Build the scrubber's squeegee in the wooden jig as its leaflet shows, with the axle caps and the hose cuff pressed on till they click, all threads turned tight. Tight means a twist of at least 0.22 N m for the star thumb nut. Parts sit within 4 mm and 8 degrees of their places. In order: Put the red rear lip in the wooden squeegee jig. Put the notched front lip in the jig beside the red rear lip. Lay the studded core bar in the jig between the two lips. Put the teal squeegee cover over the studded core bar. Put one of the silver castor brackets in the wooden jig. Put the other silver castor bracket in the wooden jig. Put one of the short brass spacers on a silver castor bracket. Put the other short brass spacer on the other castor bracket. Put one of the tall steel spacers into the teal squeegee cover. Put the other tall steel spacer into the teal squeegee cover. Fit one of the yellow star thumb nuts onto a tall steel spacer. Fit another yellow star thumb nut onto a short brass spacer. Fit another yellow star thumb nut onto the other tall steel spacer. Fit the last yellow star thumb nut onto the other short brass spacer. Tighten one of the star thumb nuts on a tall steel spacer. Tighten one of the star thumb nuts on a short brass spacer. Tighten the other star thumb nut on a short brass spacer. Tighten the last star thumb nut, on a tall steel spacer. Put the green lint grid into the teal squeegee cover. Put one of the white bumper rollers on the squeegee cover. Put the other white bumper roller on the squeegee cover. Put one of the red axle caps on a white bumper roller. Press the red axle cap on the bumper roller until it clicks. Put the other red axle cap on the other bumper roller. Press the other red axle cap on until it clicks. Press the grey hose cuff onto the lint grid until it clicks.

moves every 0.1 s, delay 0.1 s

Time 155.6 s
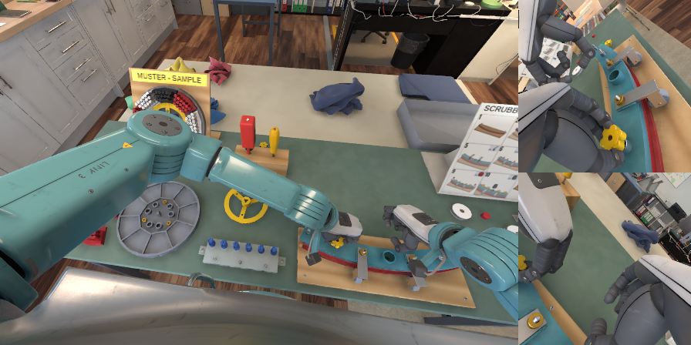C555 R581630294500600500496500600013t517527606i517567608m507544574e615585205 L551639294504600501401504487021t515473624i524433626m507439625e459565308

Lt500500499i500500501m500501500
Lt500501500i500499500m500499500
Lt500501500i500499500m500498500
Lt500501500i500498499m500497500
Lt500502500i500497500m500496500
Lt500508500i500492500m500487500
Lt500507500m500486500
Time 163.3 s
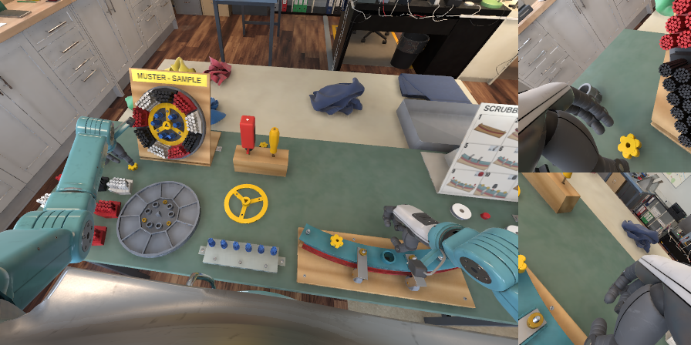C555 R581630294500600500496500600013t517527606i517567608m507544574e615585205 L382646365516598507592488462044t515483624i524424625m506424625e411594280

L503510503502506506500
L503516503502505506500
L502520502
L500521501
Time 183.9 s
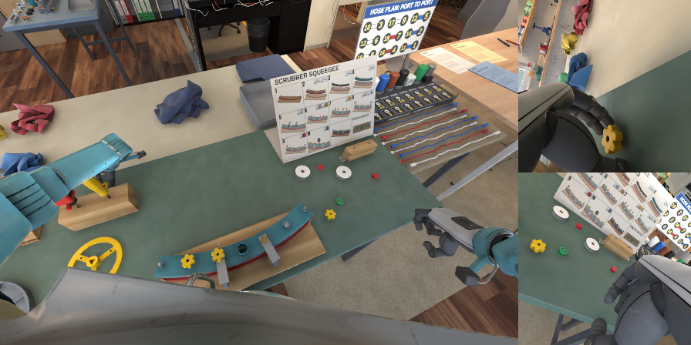C555 R597626291500600500496500600013t517527606i517567608m507544574e622571198 L367657345479591463590503456044t515483625i524424626m506424625e399578287

Lt500496500i500504500m500503500
L500500500t500490500i500510500m500508500
Lt500486500i500514500m500512500
Lt500488499i500508499m500512500
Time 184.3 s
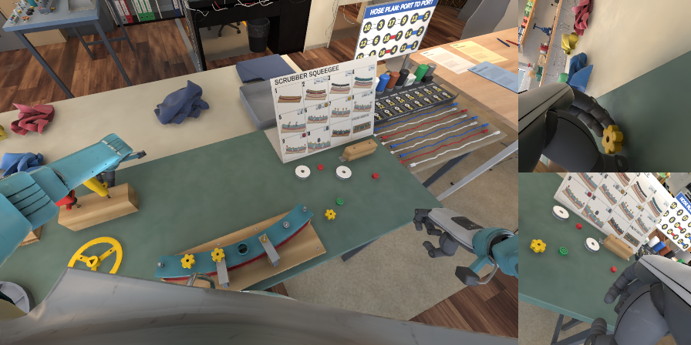C555 R597626291500600500496500600013t517527606i517567608m507544574e622571198 L367657345479591463590503456029t515475625i524431626m506431625e399578287

Lt500500499i500502499m500505500
Lt500497499i499506499m500500499
Lt501491498i499509499m500501499
Lt502482495i498511497m500505497
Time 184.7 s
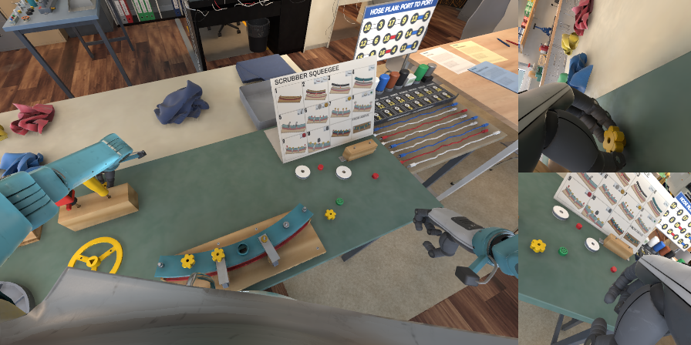C555 R597626291500600500496500600013t517527606i517567608m507544574e622571198 L367657345479591463590503456023t515473625i524434626m506437625e399578287

Lt503478493i498513496m500508497
Lt503480494i498514496
hold
hold
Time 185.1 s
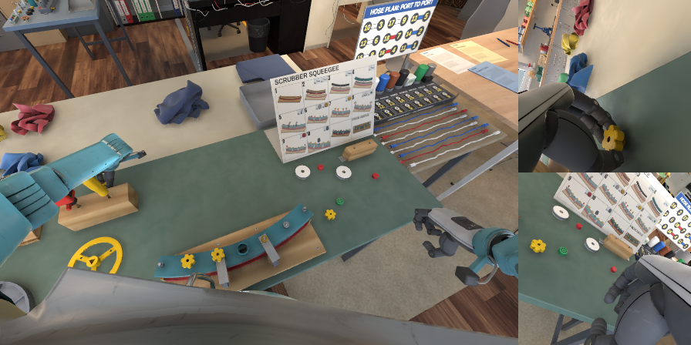C555 R597626291500600500496500600013t517527606i517567608m507544574e622571198 L367657345479591463590503456020t514471624i525434626m506439624e399578287

hold
L501486500e488491497
L504470499e479484493
L512460497e476481491
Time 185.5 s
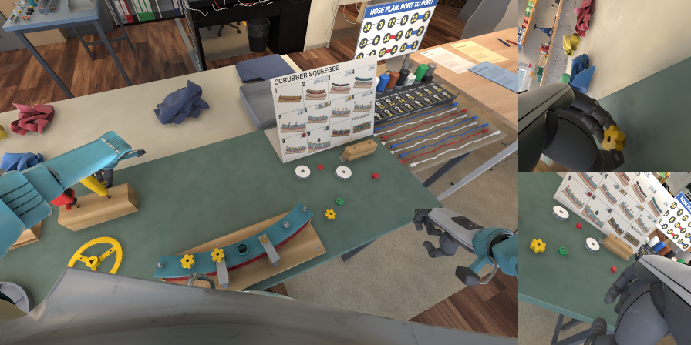C555 R597626291500600500496500600013t517527606i517567608m507544574e622571198 L368651345479591464590503456020t514471624i525434626m506439624e394575286

L522459495500501500500
L530467493500506499500
L534476492501512499500
L539485490501517499500
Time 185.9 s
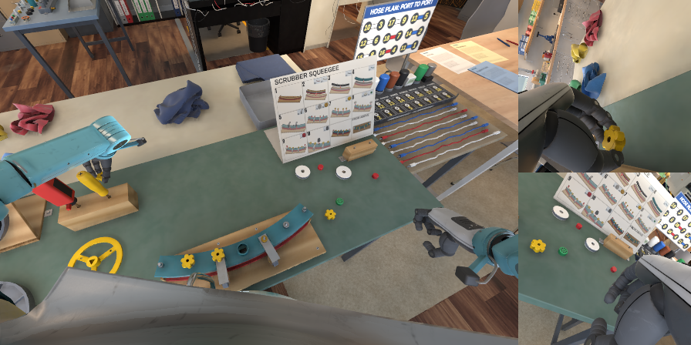C555 R597626291500600500496500600013t517527606i517567608m507544574e622571198 L379637343476591467585504448020t514471624i525434626m506439624e386569281

L544490489501518498500
L550495487501518498500
L552498487501517498500
L554500487501517498500
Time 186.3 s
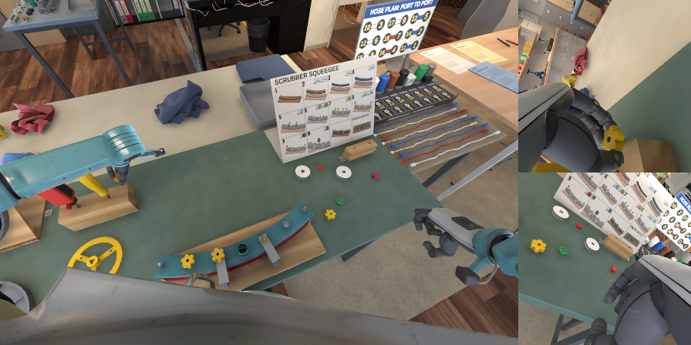C555 R597626291500600500496500600013t517527606i517567608m507544574e622571198 L399634338470593477568504427020t514471624i525434626m506439624e384570278

L554500487501517498500e507507504
L553500487501517498500
L553500488501517498500t504481494
L553500487501517497500
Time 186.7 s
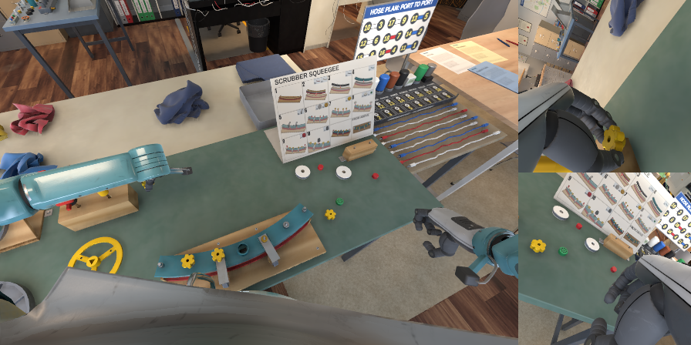C555 R597626291500600500496500600013t517527606i517567608m507544574e622571198 L422634333468594487548504412020t514471624i525434626m506439624e388574280

L553500487501517497500
L553500487500517498500e519513510
L553500487500517498500e522512511
L553500488500517497500e523513510
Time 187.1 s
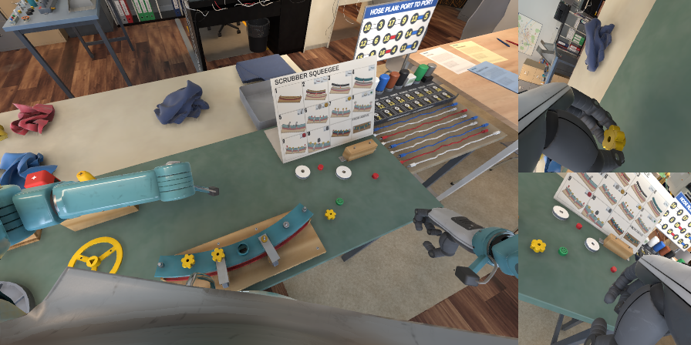C555 R597627291500600500496500600013t517527606i517567608m507544574e622571198 L445634327469595496524504403020t515471624i525434626m506439624e396580283

L553500487500517497500e525514510
L553500487500517497500e527513510
L552500488500517497500e528511509
L552500488500517497500e529510509
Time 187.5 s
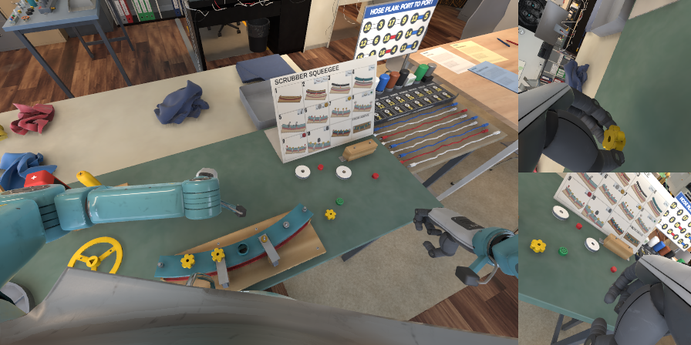C555 R597626291500600500496500600013t517527606i517567608m507544574e622571198 L468634322472596503499503400020t515471624i525434626m506439624e408585287

L552500487500517498500t504481494i497515495e531509509
L553500487500517498500t503487496i497512496m500502499e532508509
L553500488499517497500e532506508
L552500488499517497500e532505507
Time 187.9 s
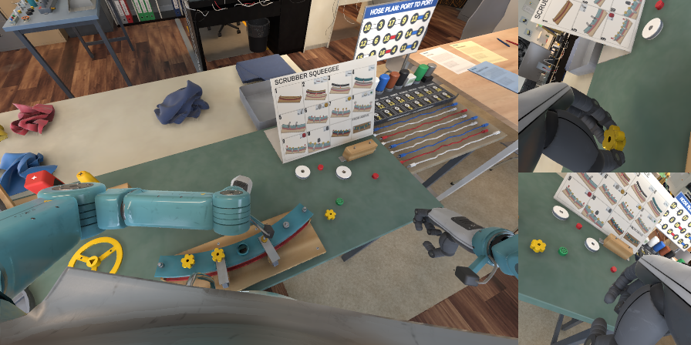C555 R597626291500600500496500600013t517527606i517567608m507544574e622571198 L490634317477597509474503403020t515472624i524434626m506439624e422589291

L552500487499517497500t503485496e532503506
L552500487499517497500t503483496i498513497m499503499e533502505
L552500488499517497500t503481495i498514496m499504499e533500504
L552500488499517497500t503480494m500505498e533499504
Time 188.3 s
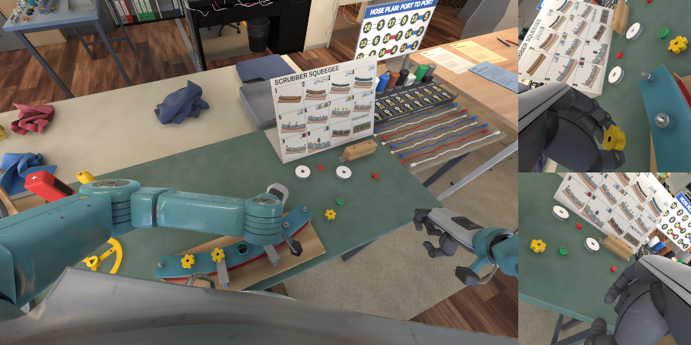C555 R597627291500600500496500600013t517527606i517567608m507544574e622571198 L513634312483598513451503413020t516471624i524434626m506439624e436590294

L552499488499518497500t503481494i498515495
L549500488498519498500
L545500490498518498500
L540500491498517497500
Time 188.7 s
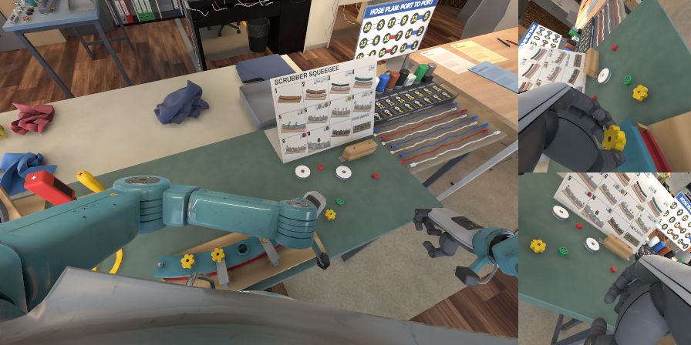C555 R597626291500600500496500600013t517527606i517567608m507544574e622571198 L534634307489598515430503429019t516471624i525434626m506439624e449588295

L536500492498516497500e520492503
L532502493499510498500
L528503494
L517503495
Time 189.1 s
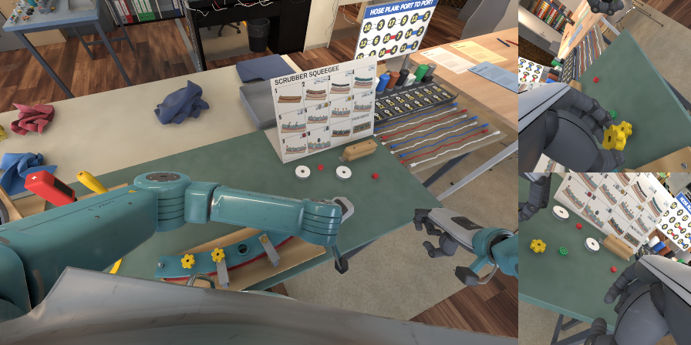C555 R597627291500600500496500600013t517527606i517567608m507544574e622571198 L549635304493599514420503440019t516471624i525434626m506439624e459587294

Lt502484495i497513496m500503498
Lt502486496i497512496m500503499
Lt502487497i497511497m500502500
hold
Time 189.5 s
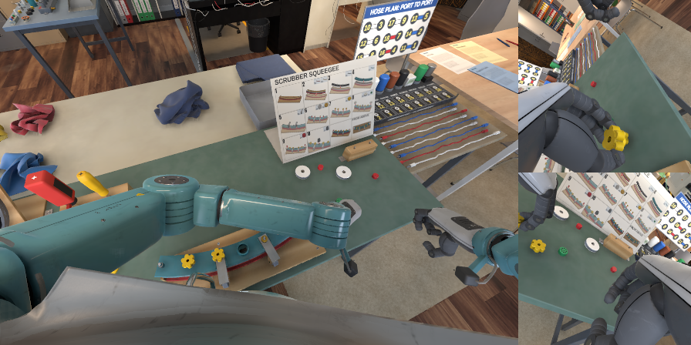C555 R597626291500600500496500600013t517527606i517567608m507544574e622571198 L550636304494599514420504440020t515472624i524434626m507439624e461587293

hold
R500497500 L500497500e500505492
R500491500e496498498 L500490500e499513476
R500484500e493494497 L500484500e500513464
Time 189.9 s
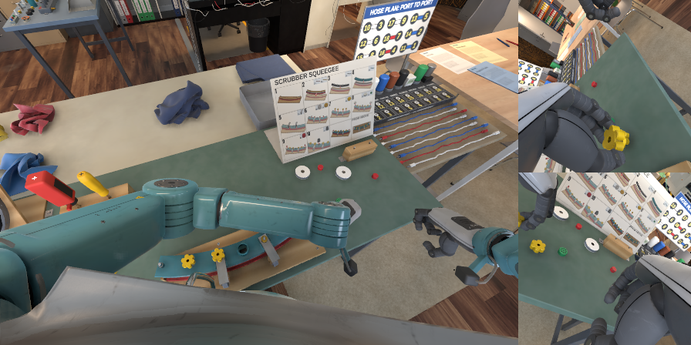C555 R597626291500600500496500600013t517527606i517567608m507544574e621572198 L550635304494599514420504440020t515472625i524434626m506439624e460591289

R500481500e493491497 L499482500t502485496i499512497m500503499e503508460
R500485500e495491498 L499486500t502483495i498513496m499504498e505505462
R500493500e496497499 L500493500t502480494i498515496m499505498e507508467
L500499500e505508480
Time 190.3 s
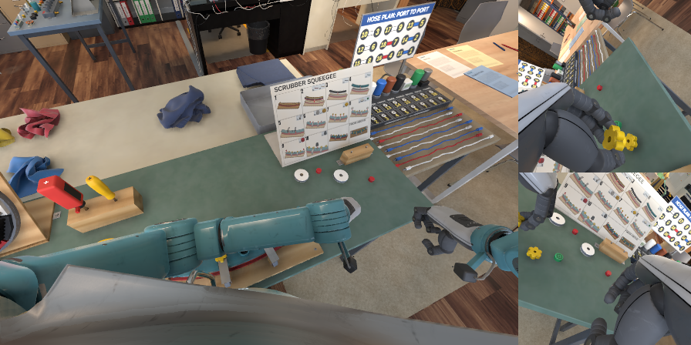C555 R597627292500600500496500600013t517527606i517567608m507544574e619576198 L550636305494599514420504440020t515471624i524434626m506439624e462600275

Lm500505498e502504492
Lt502486496i498512496m500503498
Lt502487497i498511497m500503499
hold
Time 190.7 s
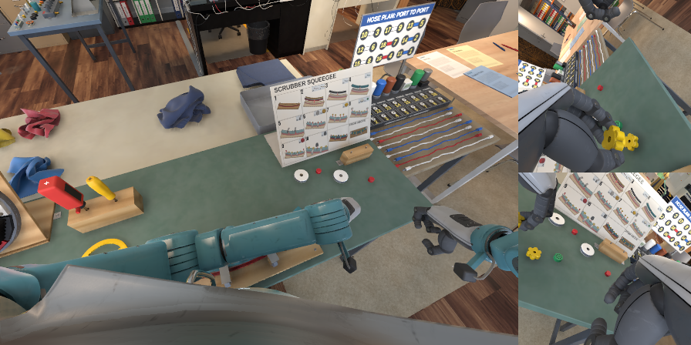C555 R597627292500600500496500600013t517527606i517567608m507544574e619576198 L550636305494599514420504440019t515471624i525435626m506439624e463601273

Le499497508
Le497493516
Le497492517
hold
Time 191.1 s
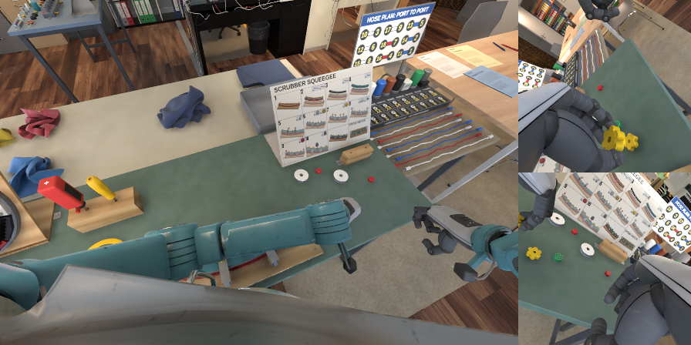C555 R597627292500600500496500600013t517527606i517567608m507544574e619576198 L550636305494599515420504440019t515471625i525435626m506439624e461599277

hold
hold
hold
hold
B499499506
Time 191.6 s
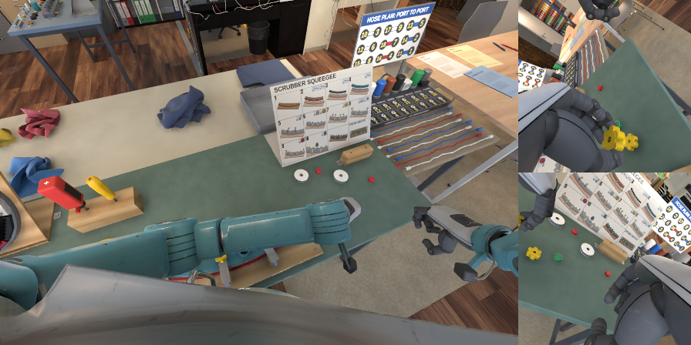C555 R597627292500600500496500600013t517527606i517567608m507544574e619576198 L550636305494599515420504440019t515471625i525435626m506439624e461599278

B496497518
B493494533
B491491546
B489488557
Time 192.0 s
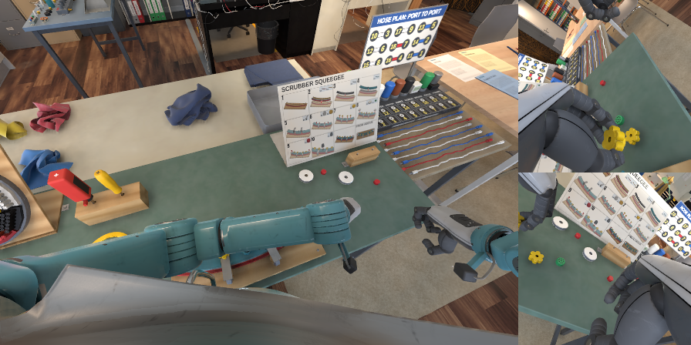C555 R597627292500600500496500600013t517527606i517567608m507544574e620576200 L550636305494599514420504440019t515471625i525435626m506439624e461599276

B487486565
B486485570
B486486571
B487486569
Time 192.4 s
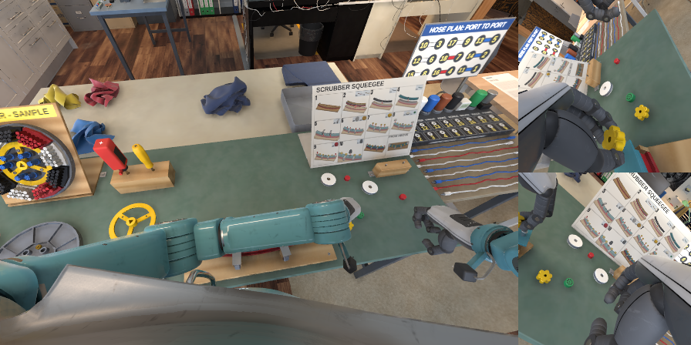C555 R597627292500600500496500600013t517527606i517567608m507544574e620576201 L550636305494599514420504440019t515471625i525435626m506439624e460599276

B488487563
L500500500500500501500 B490489554
L500500500 B492491543
B494494530
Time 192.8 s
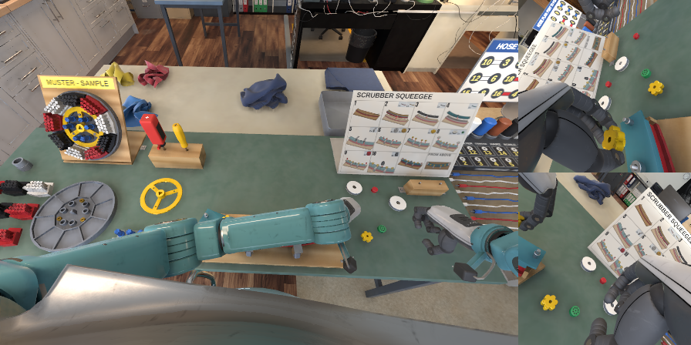C555 R597627292500600500496500600013t517527606i517567608m507544574e620576200 L550636305493599514420503440019t515471625i525435626m506439624e461599277

B497497515
hold
hold
hold
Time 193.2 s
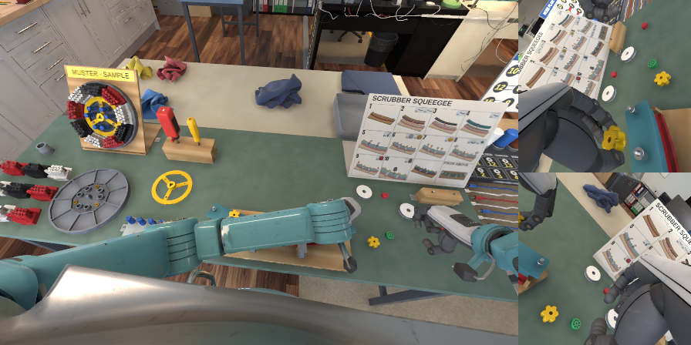C555 R597627292500600500496500600013t517527606i517567608m507544574e619576198 L550636305493599514420503440019t515471625i525435626m506439624e462599278

hold
L499501500
L497509502500499500500e495499504
L494517504500498500500e492498507
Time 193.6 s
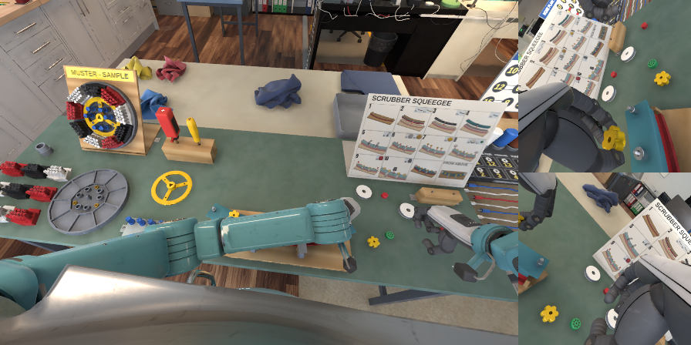C555 R597627292500600500496500600013t517527606i517567608m507544574e619576198 L550637305493599514420503440019t515471625i525435626m506439624e461599279

L494514503e493499505
L498505501e497500502
Le499500501
hold
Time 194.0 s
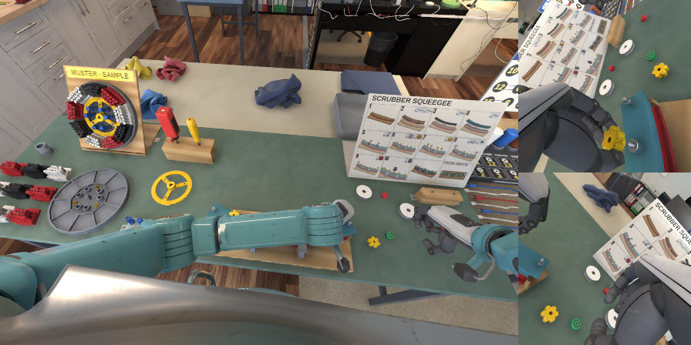C555 R597626292500600500496500600013t517527606i517567608m507544574e619576198 L548640306493599514421503439019t515471625i525435626m506439624e459598280

L500501500
L501505500506500501500e502497502
L503509500511500503500e505495504
L502509500509500502500e505495505
L501507500e502496505
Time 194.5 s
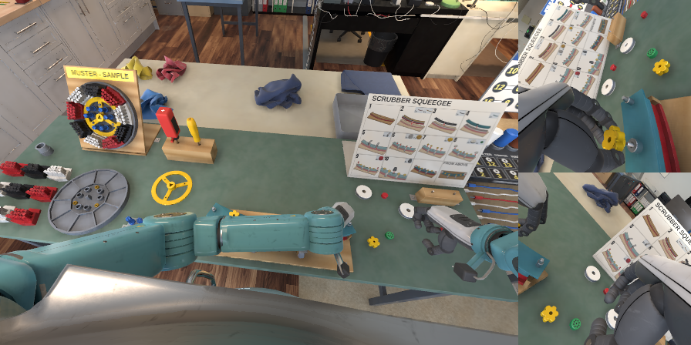C555 R597627292500600500496500600013t517527606i517567608m507544574e619576198 L549643307490597524421507439019t515471625i525435626m506439624e461597281

L500505501e501496506
Le501496506
L500501501
L499501499
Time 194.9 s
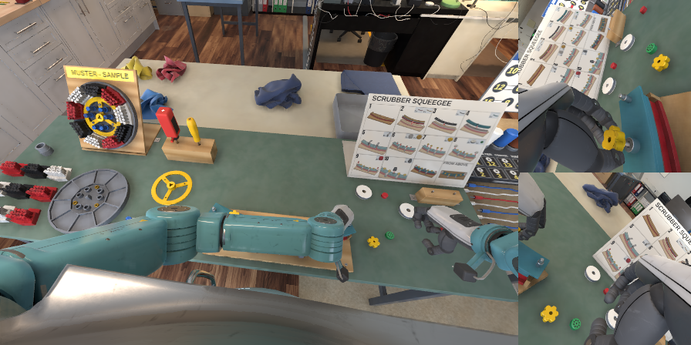C555 R597627292500600500496500600013t517527606i517567608m507544574e619576198 L549645307491596525421508439019t515471625i525435626m506439624e461595283

L499501498
L500501498
L501501499t503487496i497512496m501503498
L502501500
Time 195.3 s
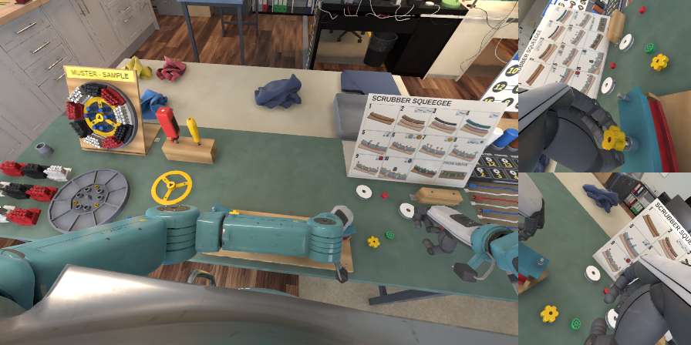C555 R597627292500600500496500600013t517527606i517567608m507544574e619576198 L549645307491596525421508439019t515471625i525435626m506439624e461596283

L501501501
L500501501
L499502500
L500503500
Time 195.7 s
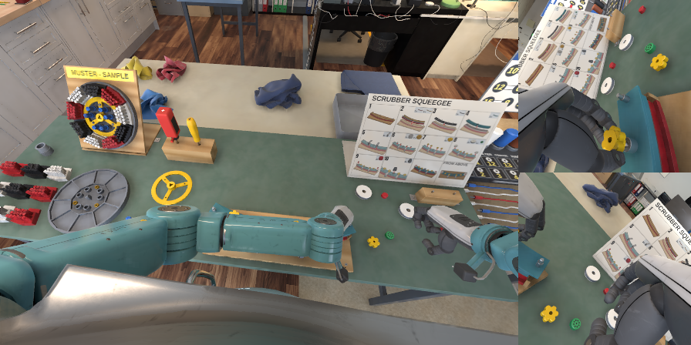C555 R597627292500600500496500600013t517527606i517567608m507544574e619576198 L549646307491596525421508439019t515472624i524436626m506440623e461596283

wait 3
Lt501493499i499505499m500501500
Lt500501500i500501500m500501500
Li500499500m500499500
Lt500501500i500499500m500498500
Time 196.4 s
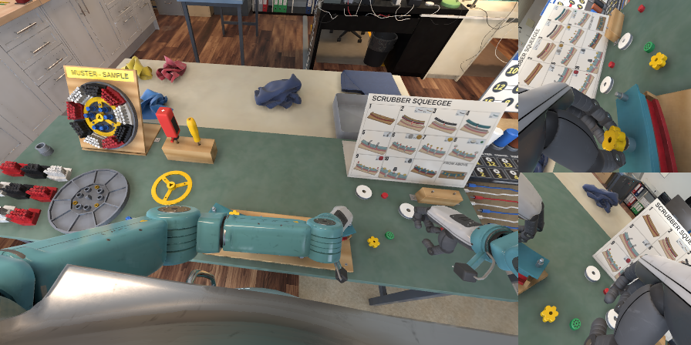C555 R597627292500600500496500600013t517527606i517567608m507544574e619576198 L549646307491596525421508439023t515474625i525434626m506439624e461596283

Lt500502500i500498500m500497500
L500500499t500502500i500497500m500497500
Lt500507499i499492499m500490500
Lt500505500i499494500m500488501
Lt500503500i499496500
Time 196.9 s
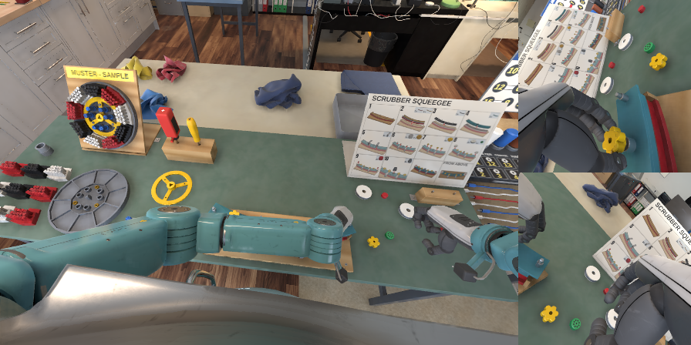C555 R597627292500600500496500600013t517527606i517567608m507544574e619576198 L549646307491596525421508439034t515479624i524428626m506431624e461596283

Lm500497501
Li500500499m500501500
hold
Lm500501500
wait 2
L497487501
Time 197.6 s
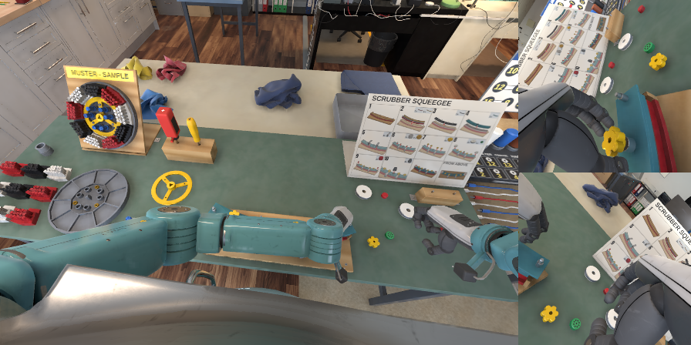C555 R597627292500600500496500600013t517527606i517567608m507544574e619576198 L549646307491596525421508439039t515480624i524426625m506427625e461596283

L492475501500499500500
L475477503499497500500
L457487505498495500500e462502509
L448494506496492499500e454503506
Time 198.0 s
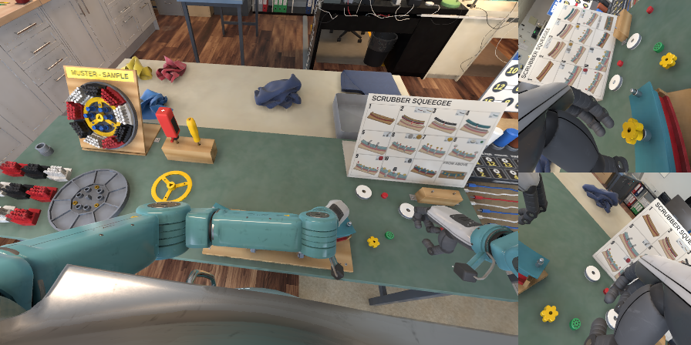C555 R597627292500600500496500600013t517527606i517567608m507544574e619576198 L539638308490597523424508436039t515480625i524426625m506427625e451596286

L446498506496490498500e453503501
L446500506496490498500e452502497
L446501506496491499500e451499495
L446500506496491499500e452496494
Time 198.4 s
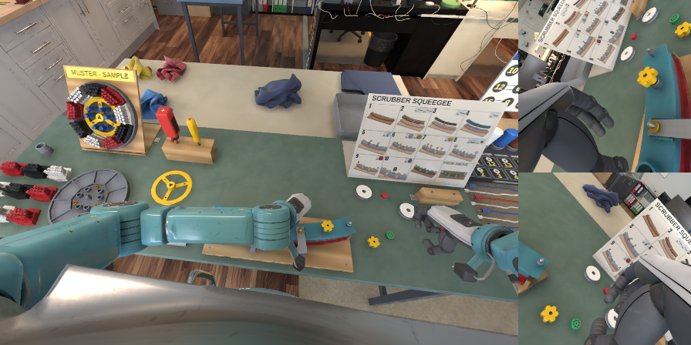C555 R597627292500600500496500600013t517527606i517567608m507544574e619576198 L516637310491598516433506426039t515480625i524426625m506427625e430596285

L447501505497492498500e451493492
L447501506497492498500e451489490
L447501506497492499500e452486488
L447501506497492498500e453482486
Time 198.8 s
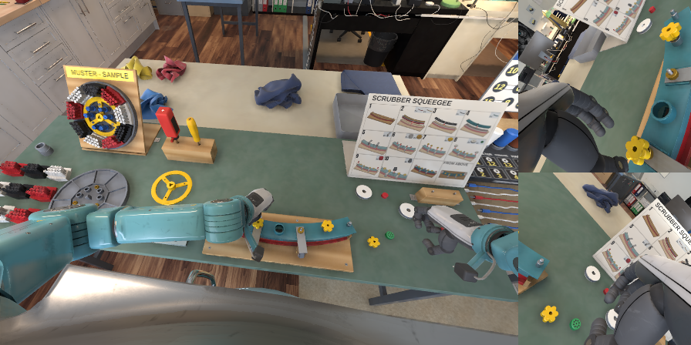C555 R597626292500600500496500600013t517527606i517567608m507544574e619576198 L493637312492599511443504418039t515480625i524426625m506427625e409592281

L447501506497492498500e453479484
L446500505497491498500e455475483
L446501505497491498500e458471482
L447501506497492498500e460468481
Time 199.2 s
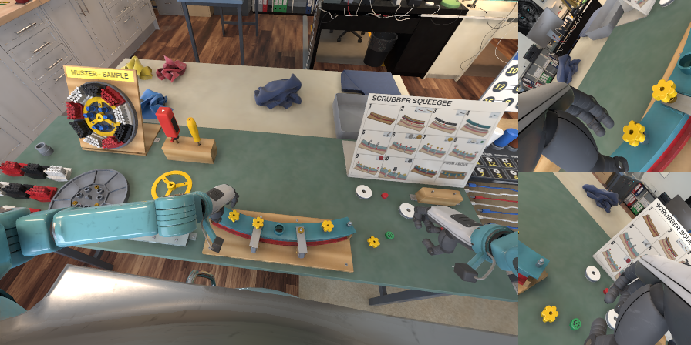C555 R597627292500600500496500600013t517527606i517567608m507544574e619576198 L470638314495600506454502411039t515480625i524426625m506427625e390581274

L447501506497492497500e463465481
L447500505498492497500e467462481
L448500505498492498500
L455500505498493498500
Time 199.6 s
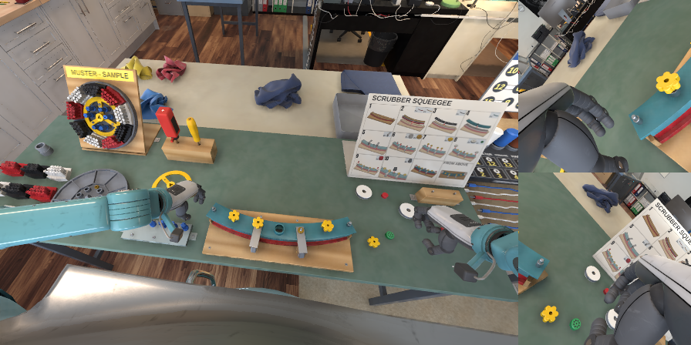C555 R597627292500600500496500600013t517527606i517567608m507544574e619576198 L448638316498600502464501407039t515480625i524426625m506427625e376566266

L466501503498495498500
L481500502499497499500
L493500501
hold
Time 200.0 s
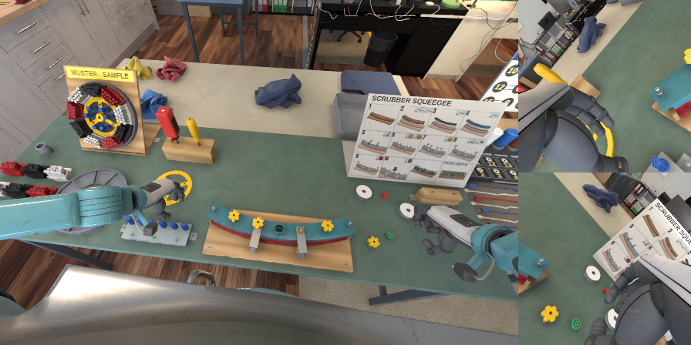C555 R597627292500600500496500600013t517527606i517567608m507544574e619576198 L439638317500600500469500405039t515480625i524426625m506427625e372559262

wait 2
Rt501498504i500504506m499500505
Rt501488514i500516515m498505523
Rt501474517i504529516m498529544
Rt499467512i505530509m501554543
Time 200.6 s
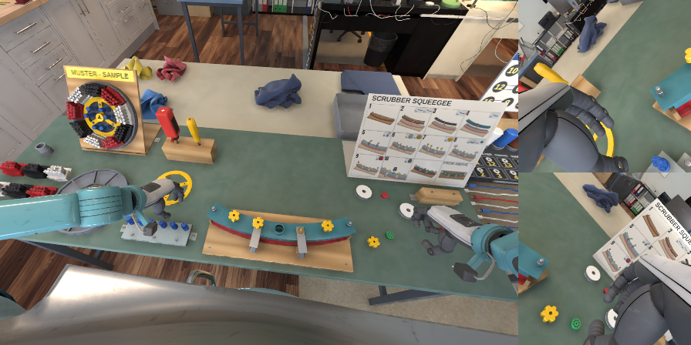C555 R597627292500600500496500600027t518520616i517579620m504544590e619576198 L439638317500600500469500405039t515480625i524426625m506427625e372559262

Rt499474503i503516502m503552526
Rt497486499i503508499m501536506
Rm500516500
hold
